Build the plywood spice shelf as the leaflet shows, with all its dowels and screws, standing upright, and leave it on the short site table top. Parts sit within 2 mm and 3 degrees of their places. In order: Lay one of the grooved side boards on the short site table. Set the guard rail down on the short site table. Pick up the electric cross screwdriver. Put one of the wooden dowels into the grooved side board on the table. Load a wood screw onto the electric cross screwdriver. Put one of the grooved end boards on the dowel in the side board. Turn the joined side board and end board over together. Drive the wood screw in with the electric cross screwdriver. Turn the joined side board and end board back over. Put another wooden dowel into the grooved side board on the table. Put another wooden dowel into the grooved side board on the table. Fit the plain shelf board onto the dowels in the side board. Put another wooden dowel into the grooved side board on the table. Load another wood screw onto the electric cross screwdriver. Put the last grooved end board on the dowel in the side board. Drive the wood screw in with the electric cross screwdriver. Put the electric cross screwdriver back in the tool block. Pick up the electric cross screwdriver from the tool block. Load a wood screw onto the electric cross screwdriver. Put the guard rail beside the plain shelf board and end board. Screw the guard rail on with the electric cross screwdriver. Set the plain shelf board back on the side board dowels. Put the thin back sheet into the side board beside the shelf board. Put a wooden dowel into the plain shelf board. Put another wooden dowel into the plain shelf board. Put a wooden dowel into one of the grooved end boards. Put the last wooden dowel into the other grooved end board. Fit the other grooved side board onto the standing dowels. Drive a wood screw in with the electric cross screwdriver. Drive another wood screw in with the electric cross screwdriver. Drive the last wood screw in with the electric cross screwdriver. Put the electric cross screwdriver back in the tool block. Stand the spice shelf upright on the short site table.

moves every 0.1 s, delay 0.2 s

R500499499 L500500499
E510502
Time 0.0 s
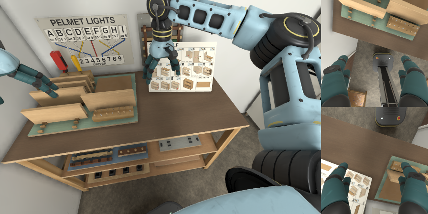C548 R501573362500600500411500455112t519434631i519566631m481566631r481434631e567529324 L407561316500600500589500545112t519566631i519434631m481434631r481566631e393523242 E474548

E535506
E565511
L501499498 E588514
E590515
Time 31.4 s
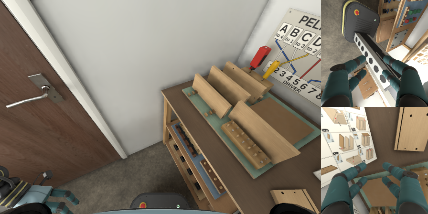C552 R646595274524597501403524494034t519475631i519525631m481525631r481475631e617556202 L425633249565571473575446539037t519527631i519474631m481473631r481526631e385556197 E500552

B500501515
hold
B505500504
B515500508
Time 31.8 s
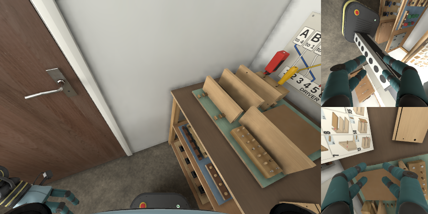C552 R646595274524597501403524494034t519475631i519525631m481525631r481475631e617556201 L425633249565571473575446539037t519527631i519474631m481473631r481526631e385556198 E500552

L500500501499500500500 B527501516
B539501523
L499501504 B549501530
B557502534
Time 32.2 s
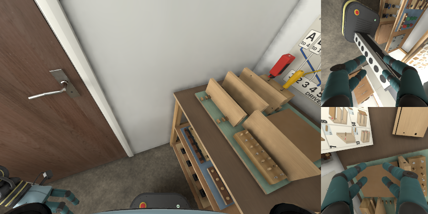C551 R646595275524597502403524494034t519475631i519525631m481525631r481475631e617556203 L425633250565571473575446539037t519527631i519474631m481473631r481526631e385556201 E500552

B562502537
B565503539
B565503540
B563503539
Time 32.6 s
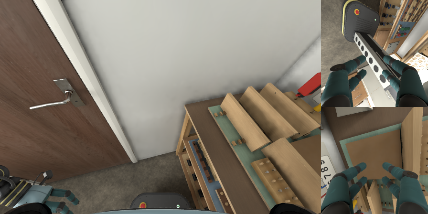C552 R645595275524597501403524494034t519475631i519525631m481525631r481475631e617556201 L425633249565571472575446539037t519527631i519474631m481473631r481526631e384556199 E500552

B558502535
B551501531
B542501525
B531501519
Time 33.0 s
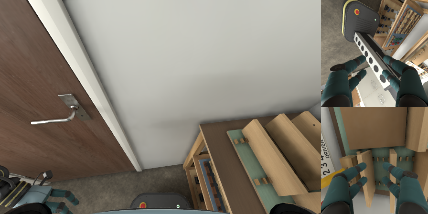C552 R646595274524597501403524494034t519475631i519525631m481525631r481475631e617556200 L425633248565571472575447539037t519527631i519474631m481473631r481526631e385555198 E500552

B518500511
hold
hold
hold
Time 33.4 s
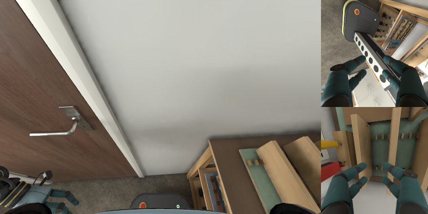C552 R646595274524597501403524494034t519475631i519525631m481525631r481475631e617556199 L425633248565570472575447539037t519527631i519474631m481473631r481526631e385555197 E500552

hold
hold
hold
hold
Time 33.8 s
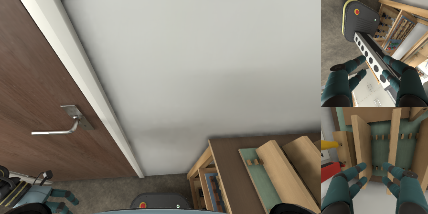C552 R646595275524597501403524494034t519475631i519525631m481525631r481475631e617556201 L425633249565571472575446539037t519527631i519474631m481473631r481526631e385556199 E500552

hold
E496500
E479500
E450499
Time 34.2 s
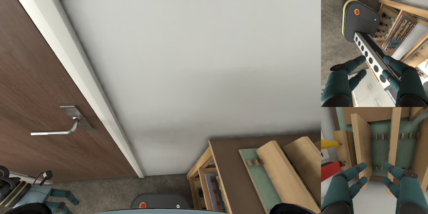C552 R646595274524597501403524494034t519475631i519525631m481525631r481475631e617556200 L425633249565571472575446539037t519527631i519474631m481473631r481526631e385556198 E500552

E415497
E385496
E364496
E355496
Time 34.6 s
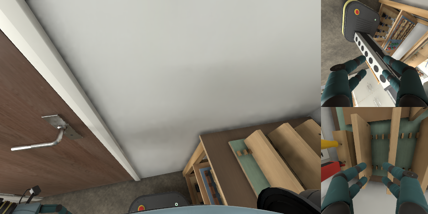C552 R637595298523597505405524478034t519475631i519525631m481525631r481475631e621556220 L423633236569571483567446551037t519527631i519474631m481473631r481526631e392556180 E491552

E360496
E378496
E407497
E443498
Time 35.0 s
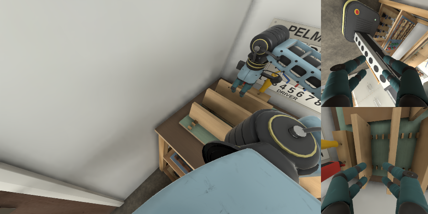C551 R587596356518597516428524435034t519475631i519525631m481525631r481475631e611556280 L432634197568571519534446577037t519527631i519474631m481473631r481526631e432556133 E461551

hold
hold
hold
hold
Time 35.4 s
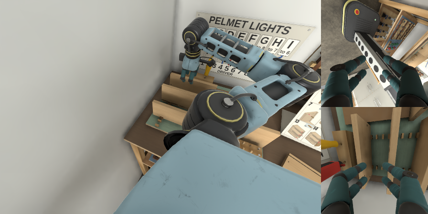C550 R534596379511597521458524413034t519475631i519525631m481525631r481475631e585556318 L450634174556571543502446584037t519527631i519474631m481473631r481526631e474556114 E439550

hold
hold
R512506519492500504500
R523513537485499507500
R528521545482499509500e485499524
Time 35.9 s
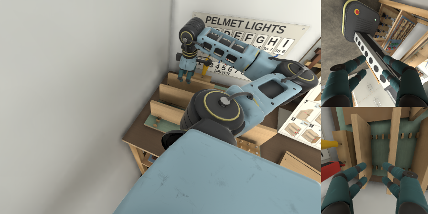C550 R531596380510597521460523412034t519475631i519525631m481525631r481475631e583556320 L451634173555571545500446584037t519527631i519474631m481473631r481526631e476556114 E438550

R524524539486499507500e485502522
R515518524492500505500
R507509511
R502502502500500500500
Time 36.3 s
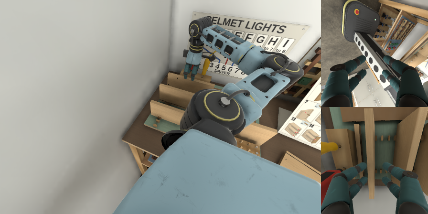C550 R540603393501600501460502409034t519475631i519525631m481525631r481475631e579556326 L451634172555571545500446584037t519527631i519474631m481473631r481526631e476556113 E438550

hold
hold
R500510500
R499520500
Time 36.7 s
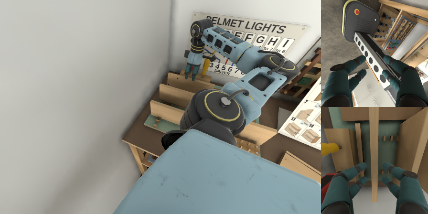C550 R541604395500600500459500409034t519475631i519525631m481525631r481475631e578556329 L451634173555571545500446584037t519527631i519474631m481473631r481526631e477556114 E438550

R499526499
R500526499
R500518499500500500500
hold
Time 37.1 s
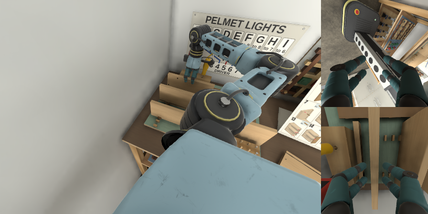C550 R540611395500600500459500409034t519475631i519525631m481525631r481475631e578556328 L451634173555571545500446584037t519527631i519474631m481473631r481526631e477556114 E438550

hold
Rt500505500i500495500m500495500r500505500
hold
Ri500495500m500495500r500505500
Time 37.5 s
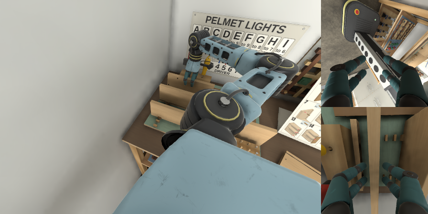C550 R541614395500600500460500409033t519475631i519525631m481525631r481475631e578557328 L451634173555571545500446584037t519527631i519474631m481473631r481526631e477556114 E438550

Rt500505500i500495500m500495500r500505500
Rt500505500i500495500m500495500r500505500
Ri500495500m500495500r500505500
Rt500505500i500495500m500495500r500505500
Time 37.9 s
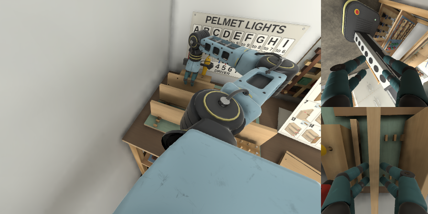C550 R541614395500600500459500409021t519482631i519519631m481519631r481481631e578557328 L451634173555571545500446584037t519527631i519474631m481473631r481526631e476556114 E438550

Rt500502500i500495500m500495500r500505500
Rt500507497i500489496m500489496r500511496
Rt500522488i500466480m500466480r500533480
Rt500535476i500453458m500453458r500547458
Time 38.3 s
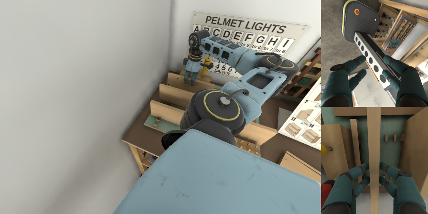C550 R541614395500600500459500409015t519485631i519516631m481516631r481484631e578557328 L451634173555571545500446584037t519527631i519474631m481473631r481526631e476556114 E438550

Rt500537472i500451450m500451450r500549450
Rr500548452
Rt500535474
hold
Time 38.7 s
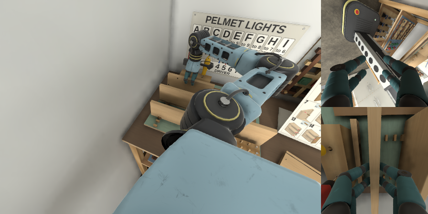C550 R541614395500600500460500409010t519487629i519514631m481513630r481487630e578557328 L451634173555571544500446584037t519527631i519474631m481473631r481526631e476556114 E438550

hold
hold
hold
hold
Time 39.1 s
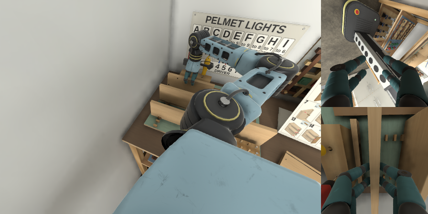C550 R541614395500600500460500409010t519487629i519514631m481513630r481487630e578557328 L451634173555571545500446584037t519527631i519474631m481473631r481526631e476556114 E438550

hold
R499497499
hold
hold
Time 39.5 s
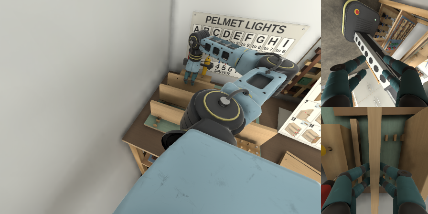C550 R541614395500600500460500409010t519487629i519514631m481513630r481487630e578557328 L451634173555571545500446584037t519527631i519474631m481473631r481526631e476556114 E438550

hold
hold
R500494499
R499489499
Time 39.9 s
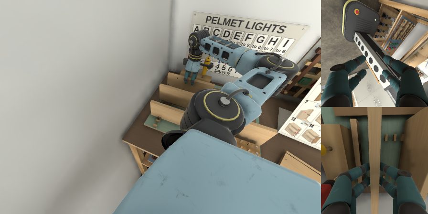C550 R540614394500600500460500409010t519487629i519514631m481513630r481487630e578556328 L451634173555571544500447584037t519527631i519474631m481473631r481526631e476556114 E438550

R498484497
R496482493e502501497
R491485485e504503494
R487490477e506504491
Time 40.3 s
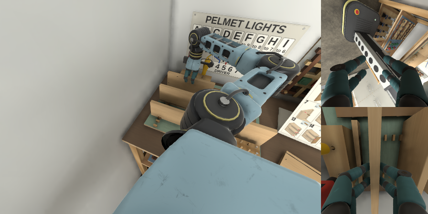C550 R540612394500600500460500409010t519487629i519514631m481513630r481487630e578556328 L451634173555571544500447584037t519527631i519474631m481473631r481526631e476556114 E438550

R483495473
R483498472
R487501479
R493504487
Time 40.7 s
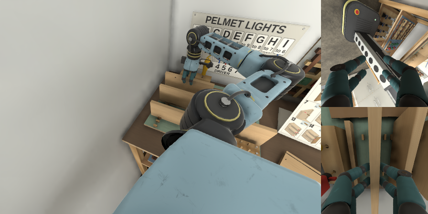C550 R537608388500600501459501409010t519487629i519514631m481513630r481487630e580557325 L451634173555571544500447585037t519527631i519474631m481473631r481526631e476556114 E438550

hold
R499502498t500534475i500451450
hold
hold
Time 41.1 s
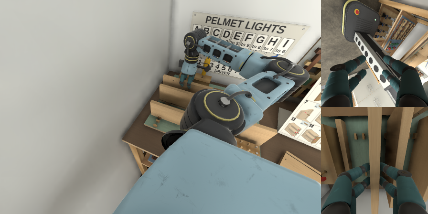C550 R533609383500600500459500409010t519487629i519514631m481513630r481487630e581557323 L451634173555571544500446584037t519527631i519474631m481473631r481526631e476556114 E438550

R499498499
hold
R499499499499500500500
R500500499
R500502500499500501500
R500503500499500501500
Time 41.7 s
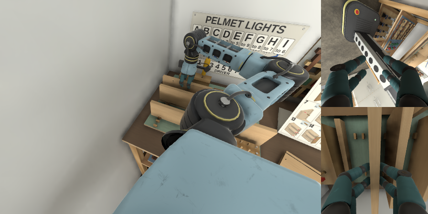C550 R533610383500600499459500409010t519487629i519514631m481513630r481487630e581557323 L451634173555571545500446584037t519527631i519474631m481473631r481526631e476556114 E438550

R500504500
R499504499
R499504499
R500504499
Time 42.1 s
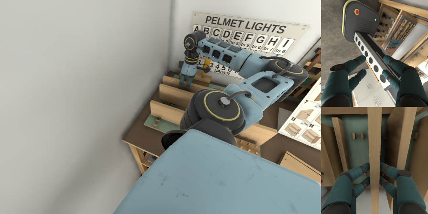C550 R533612383499600498459498409010t519487629i519514631m481513630r481487630e581557324 L451634173555571545500446584037t519527631i519474631m481473631r481526631e476556114 E438550

R500504499
R500504499
R500503499
R500502499
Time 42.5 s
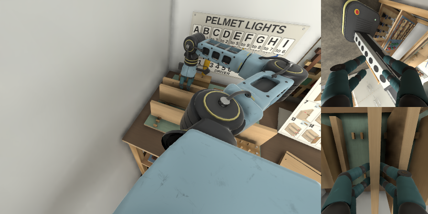C550 R533614383499600498460498409010t519487629i519514631m481513630r481487630e581557324 L451634173555571545500446584037t519527631i519474631m481473631r481526631e476556114 E438550

Rt500534476i500451449
hold
hold
hold
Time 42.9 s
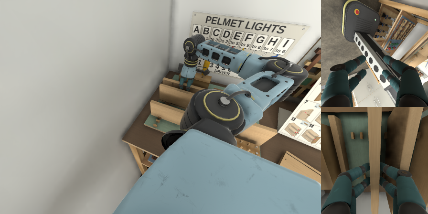C550 R533615383499600498459498409010t519487629i519514631m481513630r481487630e581557324 L451634173555571545500446584037t519527631i519474631m481473631r481526631e476556114 E438550

hold
hold
hold
hold
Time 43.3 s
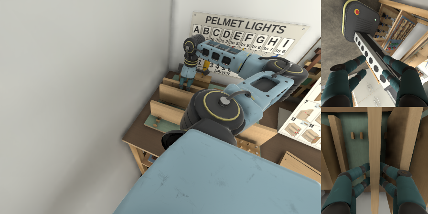C550 R533615383499600498459498409010t519487629i519514631m481513630r481487630e581557324 L451634173555571545500446584037t519527631i519474631m481473631r481526631e476556114 E438550

hold
hold
hold
hold
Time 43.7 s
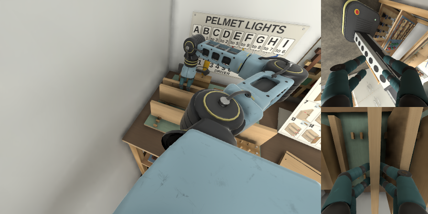C550 R533615383499600498459498409010t519487629i519514631m481513630r481487630e581557324 L451634173555571545500446584037t519527631i519474631m481473631r481526631e476556114 E438550

hold
hold
hold
Rt500534477m500451449
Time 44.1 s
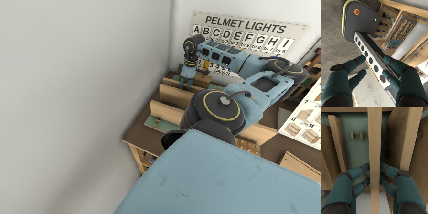C550 R533615383499600498459498409010t519487629i519514631m481513630r481487630e581557324 L451634173555571545500446584037t519527631i519474631m481473631r481526631e476556114 E438550

hold
hold
hold
hold
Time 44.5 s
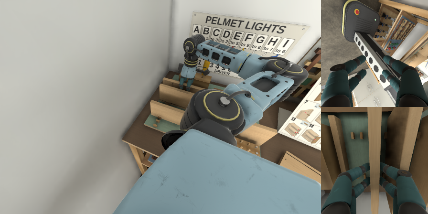C550 R533615383499600498459498409010t519487629i519514631m481513630r481487630e581557324 L451634173555571545500446584037t519527631i519474631m481473631r481526631e476556114 E438550

hold
hold
hold
hold
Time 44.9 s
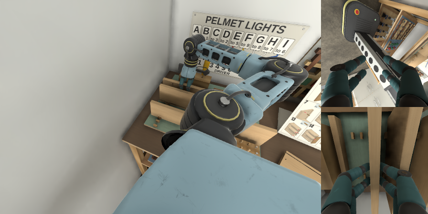C550 R533615383499600498460498409010t519487629i519514631m481513630r481487630e581557324 L451634173555571545500446584037t519527631i519474631m481473631r481526631e476556114 E438550

hold
hold
hold
hold
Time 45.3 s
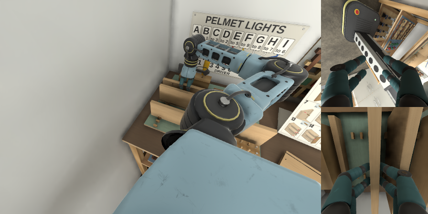C550 R533615383499600498460498409010t519487629i519514631m481513630r481487630e581557324 L451634173555571545500446584037t519527631i519474631m481473631r481526631e476556114 E438550

hold
hold
hold
hold
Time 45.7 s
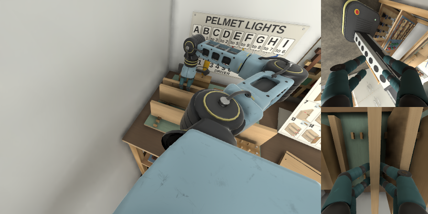C550 R533615383499600498460498409010t519487629i519514631m481513630r481487630e581557324 L451634173555571545500446584037t519527631i519474631m481473631r481526631e476556114 E438550

hold
hold
hold
hold
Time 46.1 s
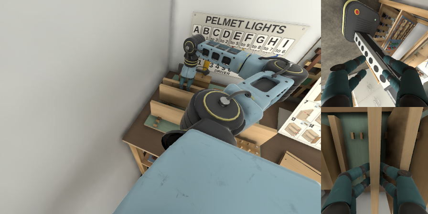C550 R533615383499600498460498409010t519487629i519514631m481513630r481487630e581557324 L451634173555571545500446584037t519527631i519474631m481473631r481526631e476556114 E438550

hold
hold
hold
hold
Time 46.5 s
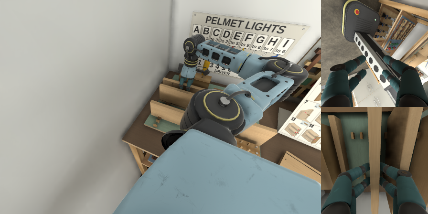C550 R533615383499600498460498409010t519487629i519514631m481513630r481487630e581557324 L451634173555571545500446584037t519527631i519474631m481473631r481526631e476556114 E438550

hold
Rt500533478i500451448
hold
hold
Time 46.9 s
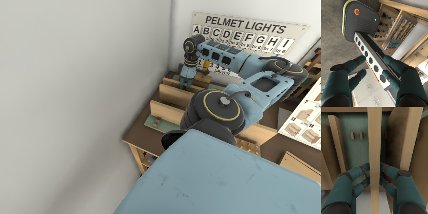C550 R533615383499600498460498409010t519487629i519514631m481513630r481487630e581557324 L451634173555571545500446584037t519527631i519474631m481473631r481526631e476556114 E438550

hold
hold
hold
hold
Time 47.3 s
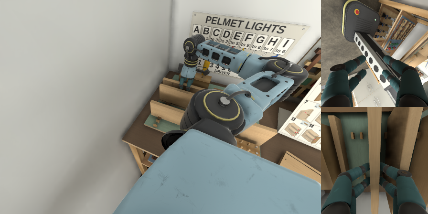C550 R533615383499600498459498409010t519487629i519513630m481513630r481487630e581557324 L451634173555571545500446584037t519527631i519474631m481473631r481526631e476556114 E438550

hold
hold
hold
hold
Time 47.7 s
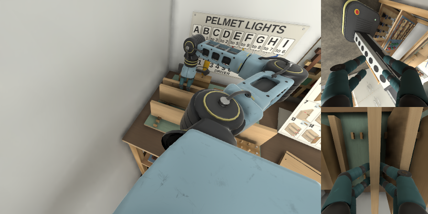C550 R533615383499600498459498409010t519487629i519513630m481513630r481487630e581557324 L451634173555571545500446584037t519527631i519474631m481473631r481526631e476556114 E438550

hold
hold
hold
hold
